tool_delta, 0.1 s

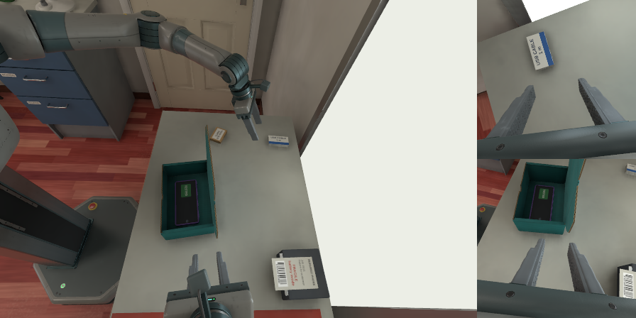R -27 521 78, -11 79 61, 99 3 13, 40. L 120 623 561, 40 91 -7, -20 1 -98, 76. Base. Camera 713, 7 83 56, 100 -8 0

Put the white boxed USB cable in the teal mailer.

R500500500500500500500 L547478541506503485500 B500500500
